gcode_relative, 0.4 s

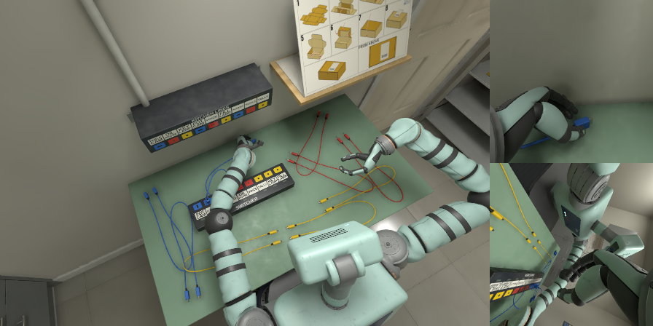R 417 -253 1076, 56 66 -50, -76 65 0, 23, tips 13 21 104, 18 57 105, 4 57 105. L 775 -85 839, 21 -65 -73, -95 -31 0, 23, tips 12 -21 104, 18 -57 106, 3 -57 105. Base. Camera 212 184 1806, 43 -18 -88, -44 -90 -3

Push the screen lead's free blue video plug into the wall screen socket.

T1 G91 G1 X0.0 Y0.2 Z-0.8 A0.0 B0.0 C0.0 S22.7
T2 G91 G1 X2.7 Y-5.7 Z-12.9 A0.3 B-0.2 C-0.1 S23.5
